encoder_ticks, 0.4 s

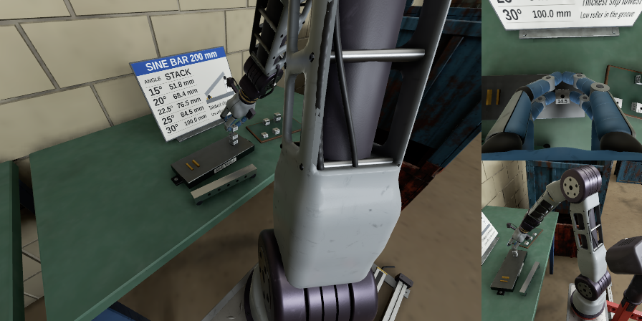R joints 37 13 126 58 23 2, 762 -249 123, 56 -1 -83, -1 -100 1, 0, tips 18 -5 146, 18 8 146, -18 19 146, -18 -17 146. Torso joints 382. Camera 285 134 480, 55 -50 -67, -67 -74 0
2467,2190,3483,2712,2305,2074,0,18,-5,146,18,8,146,-18,19,146,-18,-17,146,382

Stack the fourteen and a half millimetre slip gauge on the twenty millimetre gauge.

2466,2202,3490,2752,2295,2030,0,18,-3,145,18,4,145,-18,14,145,-18,-13,145,382
